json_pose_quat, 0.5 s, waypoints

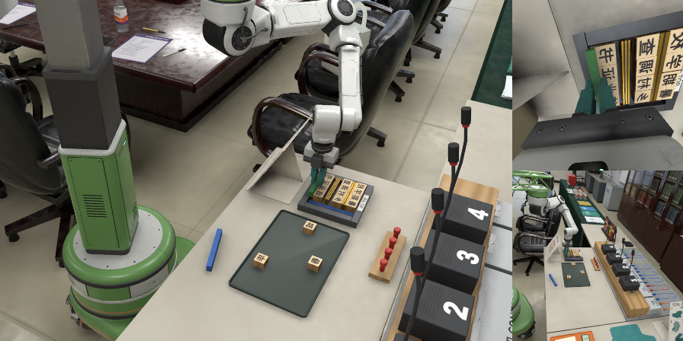R 607 -46 50, 0 0 -100, 92 -40 0, 13. Base. Camera 429 -1313 1042, -1 80 -61, 100 3 3
{"arm": {"position": [0.607, -0.046, 0.050], "rotation": [0.002, -0.836, -0.549, 0.001], "gripper": 0.013}, "base": [0.000, 0.000, 0.000]}

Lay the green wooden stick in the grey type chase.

{"arm": {"position": [0.622, -0.054, 0.050], "rotation": [0.001, -0.836, -0.549, 0.000], "gripper": 0.008}}
